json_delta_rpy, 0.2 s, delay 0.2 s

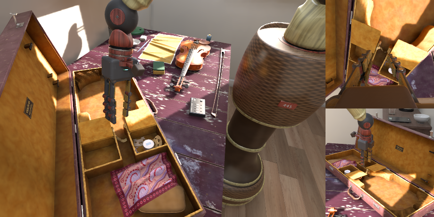R 491 -575 126, 28 0 -96, -87 42 -26, 45. Camera 836 -340 525, -71 -18 -68, -30 95 6

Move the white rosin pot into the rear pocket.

{"arm": {"position": {"x": 7.1, "y": 35.3, "z": -10.5}, "rotation": {"roll": 0.3, "pitch": 5.0, "yaw": -6.0}}}
